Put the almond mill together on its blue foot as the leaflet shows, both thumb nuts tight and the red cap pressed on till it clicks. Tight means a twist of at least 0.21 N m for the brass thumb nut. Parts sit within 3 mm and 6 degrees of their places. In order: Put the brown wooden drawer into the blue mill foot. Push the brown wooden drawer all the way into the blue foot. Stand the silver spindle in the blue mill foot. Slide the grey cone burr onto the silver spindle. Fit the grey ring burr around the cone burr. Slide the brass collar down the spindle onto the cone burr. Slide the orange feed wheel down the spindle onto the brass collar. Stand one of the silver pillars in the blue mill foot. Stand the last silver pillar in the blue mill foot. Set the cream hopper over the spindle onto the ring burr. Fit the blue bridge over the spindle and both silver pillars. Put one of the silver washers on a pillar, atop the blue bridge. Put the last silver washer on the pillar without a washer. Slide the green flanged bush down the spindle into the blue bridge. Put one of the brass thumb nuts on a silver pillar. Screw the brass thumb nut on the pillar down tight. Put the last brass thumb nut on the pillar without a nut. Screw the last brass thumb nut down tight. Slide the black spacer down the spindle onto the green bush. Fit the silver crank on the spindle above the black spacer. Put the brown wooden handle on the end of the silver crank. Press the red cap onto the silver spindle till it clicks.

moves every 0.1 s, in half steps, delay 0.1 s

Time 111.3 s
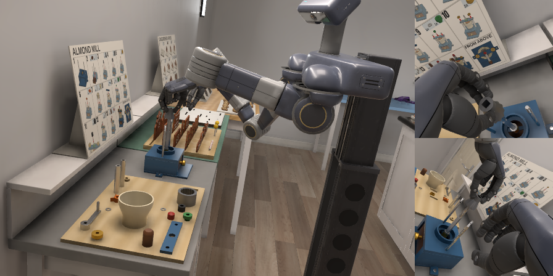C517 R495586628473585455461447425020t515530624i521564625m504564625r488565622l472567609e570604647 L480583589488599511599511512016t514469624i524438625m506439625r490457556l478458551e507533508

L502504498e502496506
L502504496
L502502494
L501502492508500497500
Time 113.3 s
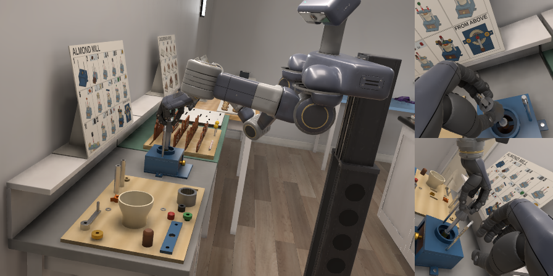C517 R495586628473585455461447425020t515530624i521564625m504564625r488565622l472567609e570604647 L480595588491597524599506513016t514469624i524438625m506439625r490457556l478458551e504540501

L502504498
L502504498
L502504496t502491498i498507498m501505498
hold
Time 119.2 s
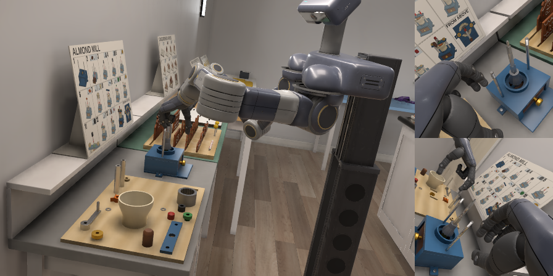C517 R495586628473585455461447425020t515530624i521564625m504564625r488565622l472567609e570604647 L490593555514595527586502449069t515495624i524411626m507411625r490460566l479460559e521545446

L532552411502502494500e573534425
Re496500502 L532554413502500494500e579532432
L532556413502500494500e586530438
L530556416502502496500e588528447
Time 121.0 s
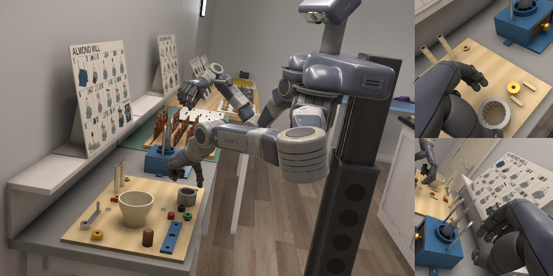C517 R495586627473585455461447425020t515530624i521564625m504564625r488565622l472567609e570604647 L503618518522593530585497447069t515495624i524411626m507411625r490460566l479460559e556557423

hold
L504516502
L506532504498502500500
L506536502
L502532500
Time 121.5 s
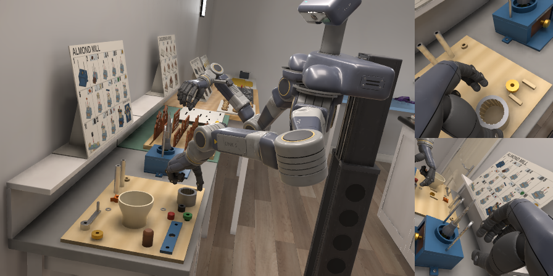C517 R495586627473585455461447425020t515530624i521564625m504564625r488565622l472567609e570604647 L503623518522593529585496447069t515495624i524411626m507411625r490460566l479460559e555560423

L502526500
L504522500
L502512500
hold
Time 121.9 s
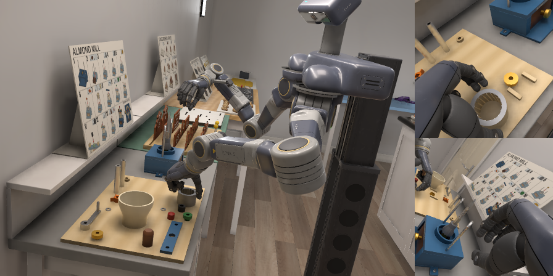C517 R495586627473585455461447425020t515530624i521564625m504564625r488565622l472567609e570604647 L503628518522593529585496447069t515495624i524411626m507411625r490460566l479460559e555564424

hold
Lt500496500i500503500m500504500
Lt500495500i500504500m500505500
Li500504500m500505500
Lt500496500i500504500m500505500
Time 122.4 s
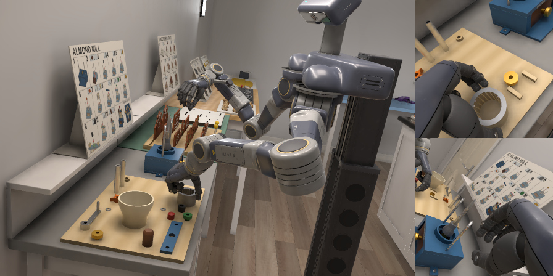C517 R495586627473585455461447425020t515530624i521564625m504564625r488565622l472567609e570604647 L503628518522593529585496447062t515492624i524415626m507415625r490460566l479460559e555564424

Lt500496500i500504500m500505500
Lt500496500i500504500m500505500
Lt500496500i500505500m500505500
Lt500501500i500505500m499500500
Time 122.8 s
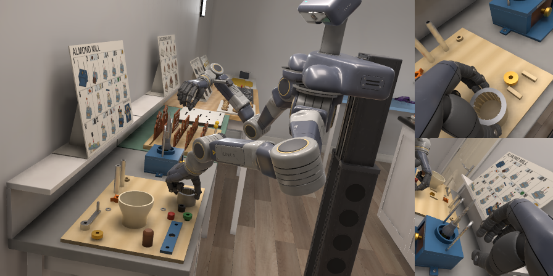C517 R495586627473585455461447425020t515530624i521564625m504564625r488565622l472567609e570604647 L503628518522593529585496447054t515489625i524421626m506420626r490460566l479460559e555564424

Lt500501500i500501500m500501500
Lt500490499i500504499m500505499r500500499
Lt501479497i499508499m500510498r500500497l500500498
Lt502472495i499512498m500513497
Lt502474495i499512498r500500497l501500497
Lt502473495i499514498m500515497r500500497
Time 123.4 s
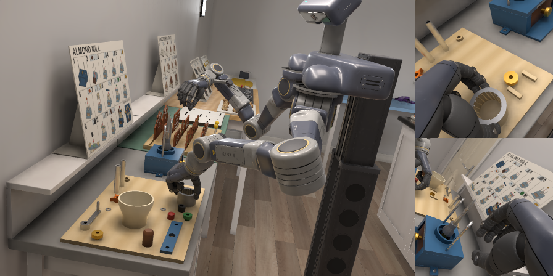C517 R495586627473585455461447425020t515530624i521564625m504564625r488565622l472567609e570604647 L503628518522593529585496447050t515486624i524421625m506421625r490460563l479460557e555564424

Lm500515496r500500497l501499498
Lr500500497l500500498
hold
L502494500r500499497l500500498
L502474500e498480496
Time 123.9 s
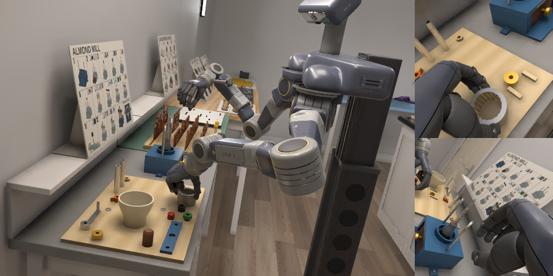C517 R495586627473585455461447425020t515530624i521564625m504564625r488565622l472567609e570604647 L503628518522593528585496447050t515487624i524422625m507422625r490460559l479460554e555563424

L500450502e494466496
L495440518t503472494m499514496r499499498l500499498e478466502
L491438537e457472513
L482438555e434474527
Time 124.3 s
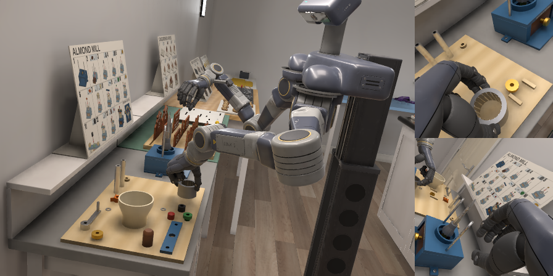C517 R495586627473585455461447425020t515530624i521564625m504564625r488565622l472567609e570604647 L502618521522593529585497447050t515487624i524422625m506422625r490459557l479459552e550557425

L475436572r500498499l500499499e418472536
L474436578e413472548
L474436578e418470552
L474434578e424466560
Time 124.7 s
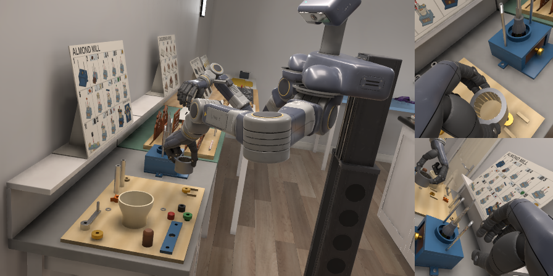C517 R495586627473585455461447425020t515530624i521564625m504564625r488565622l472567609e570604647 L497605536522593528584496447050t515486624i524422625m506422625r490457555l478458551e532550435

L475434576e431464565
L475434576e439462567
L475434576e445462570
L475436576e451468572
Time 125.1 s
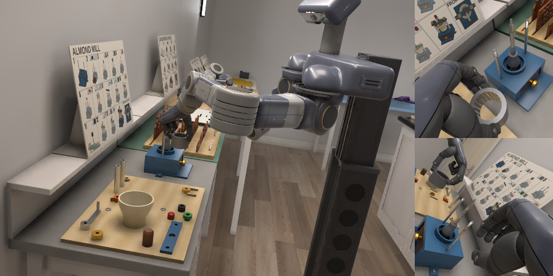C517 R495586627473585455461447425020t515530624i521564625m504564625r488565622l472567609e570604647 L491591554522593528585496447050t515486624i524422625m506422625r490457555l478458551e519542450

L473434576502502502500e457470573
L473436576e462472579
L475440576e468472581
L476448578e472478582
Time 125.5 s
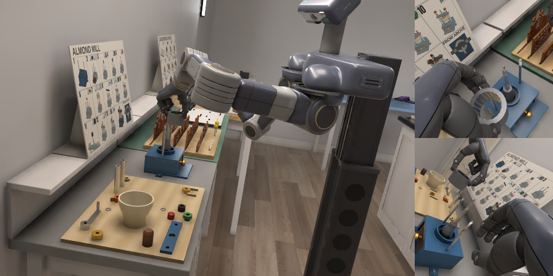C517 R495586628473585455461447425020t515530624i521564625m504564625r488565622l472567609e570604647 L485577571522593528584496446050t515486624i524422625m506422625r490457555l478458551e510535467

L475464574e476488582
L480498560500500500500e482502561
L485530541
L493556519
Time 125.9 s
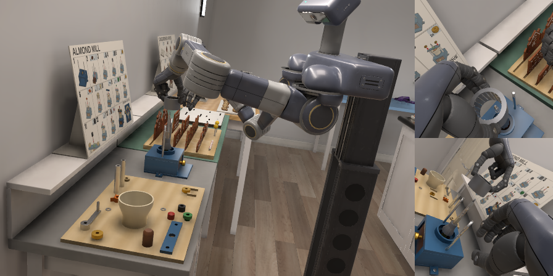C517 R495586628473585455461447425020t515530624i521564625m504564625r488565622l472567609e570604647 L480574587523593528584496446050t515486624i524422625m506422625r490457555l478458551e506535481

L500574500
L502580496e496536494
L502578496e496534498
L504570498e496534502
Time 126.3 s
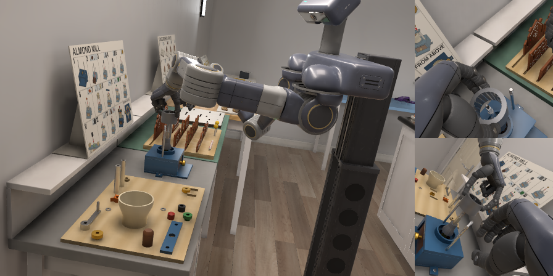C517 R495586627473585455461447425020t515530624i521564625m504564625r488565622l472567609e570604647 L479590588523593528584496446050t515486624i524422625m506422625r490457555l478458551e505543481

L504562498e498532500
L502554498e498528502
L502546496
L504526496
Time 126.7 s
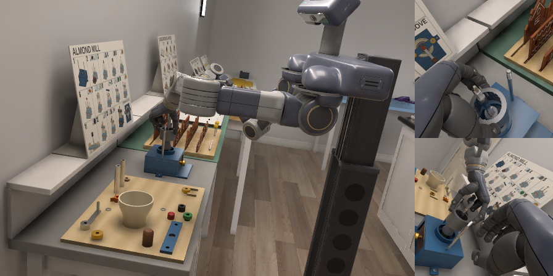C517 R495586628473585455461447425020t515530624i521564625m504564625r488565622l472567609e570604647 L479603588523593528584496446050t515486624i524422625m506422625r490457555l478458551e505548481

hold
L502496498
hold
hold
hold
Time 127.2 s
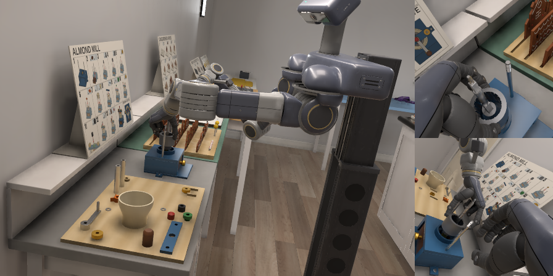C517 R495586628473585455461447425020t515530624i521564625m504564625r488565622l472567609e570604647 L479607588522593528584496446050t515486624i524422625m506422625r490457555l478458551e504550481

hold
L502496496
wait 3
L502502498496500498500
L502508498494500494500
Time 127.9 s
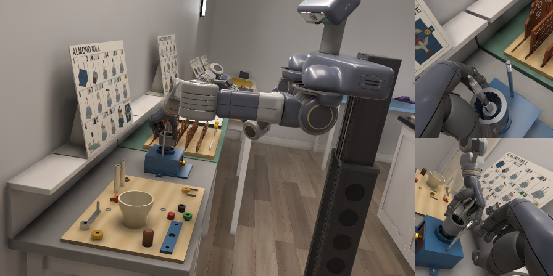C517 R495586628473585455461447425020t515530624i521564625m504564625r488565622l472567609e570604647 L479607588523593528584496446050t515486624i524422625m506422625r490457555l478458551e504550482

L502510498491500493500
L502510498492500495500t502473495i498514498m501514497
L502508498
L500508496
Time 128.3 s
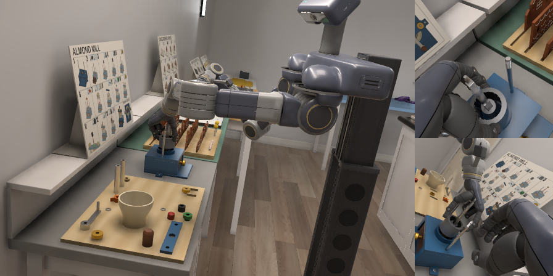C517 R495586628473585455461447425020t515530624i521564625m504564625r488565622l472567609e570604647 L479610588527594522584489446050t515486624i524422625m506422626r490457555l478458551e504550485

L500504496500500500500
L500500498
L500498500
L500498502
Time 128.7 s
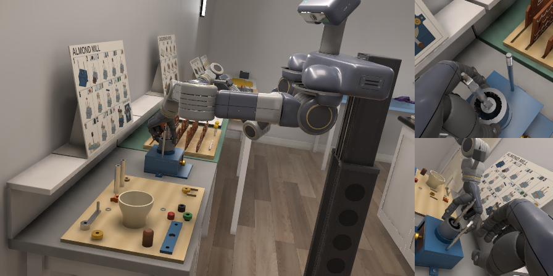C517 R495586628473585455461447425020t515530624i521564625m504564625r488565622l472567609e570604647 L479611588527594522584489446050t515487624i524422626m507422626r490457555l478458551e504551485

L500500500504500504500
L504500496506500506500
L506500494509500507500
L506502494509500507500
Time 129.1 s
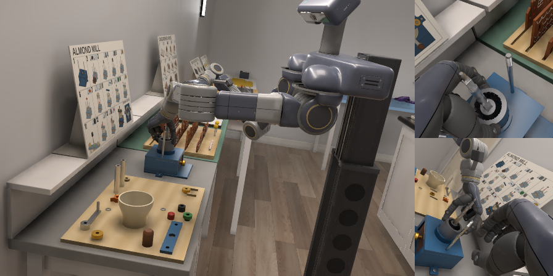C517 R495586628473585455461447425020t515530624i521564625m504564625r488565622l472567609e570604647 L478611588525594524584492446050t515487624i524422626m507422626r490457555l478458551e504552484

L506502494504500506500e501500492
Le500496500
hold
hold
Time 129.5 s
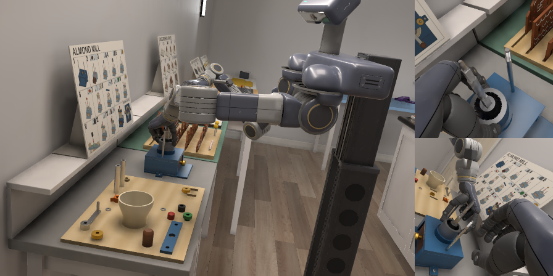C517 R495586628473585455461447425020t515530624i521564625m504564625r488565622l472567609e570604647 L479612587521594528584497446050t515487624i524422626m507422626r490457555l478458551e504552482

L502504498
L504510498
L504508498
hold
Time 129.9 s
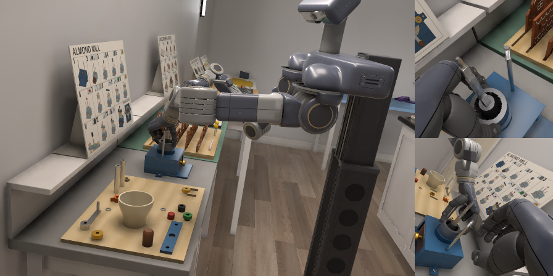C517 R495586628473585455461447425020t515530624i521564625m504564625r488565622l472567609e570604647 L479614588521594528584497446050t515487624i524422626m507422626r490457555l478458551e504553482

hold
hold
L502498498t501486498i499507499m500507498
Lt500501500i500501500m500501500
Lt500501500i500498500m500499500
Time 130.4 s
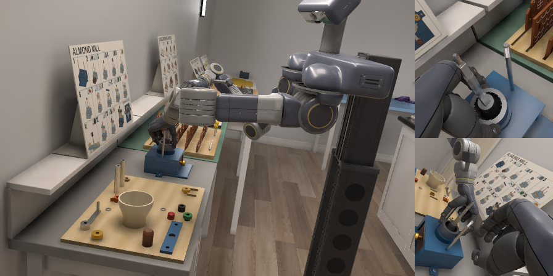C517 R495586628473585455461447425020t515530624i521564625m504564625r488565622l472567609e570604647 L479614588521594528584497446052t515488624i524422626m507422626r490457555l478458551e504553482

Lt500502500i500497500m500497500
Lt500503500i500496500m500496500
Lt500506500i500493500m500492500r500501502l500501501
Li500493500r500504504l501503503
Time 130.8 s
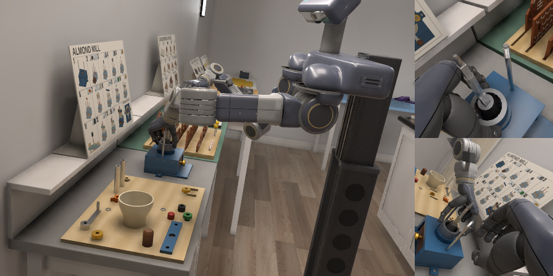C517 R495586628473585455461447425020t515530624i521564625m504564625r488565622l472567609e570604647 L479614588521594528584497446061t515492625i524417626m507417626r490457556l478458551e504553482

Lt500503500r500501505l500501504
Lr500501503l500501503
Lt500499500r500500506l501501506
hold
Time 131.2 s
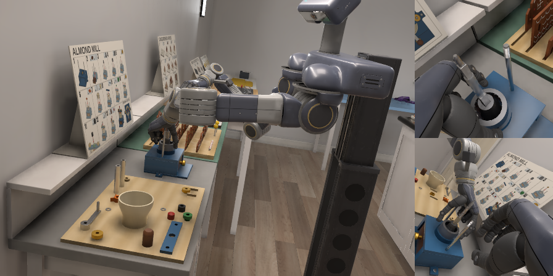C517 R495586628473585455461447425020t515530624i521564625m504564625r488565622l472567609e570604647 L479614588521594528584497446068t515495624i524412626m507412626r490459562l478461556e504553482

Lr500500504
Lr500500502
hold
hold
L502478498
